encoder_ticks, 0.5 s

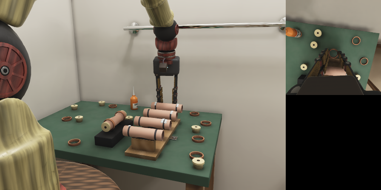R joints 26 27 36 67 2 43 -15, 670 -303 62, 14 -4 -99, -22 -97 1, 36. Torso joints 150. Camera -233 -183 336, 97 -3 -26, -4 -100 -2
2345,2351,2456,2806,2075,2534,1881,36,150

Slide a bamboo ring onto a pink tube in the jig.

2371,2344,2411,2796,2042,2662,2276,26,150
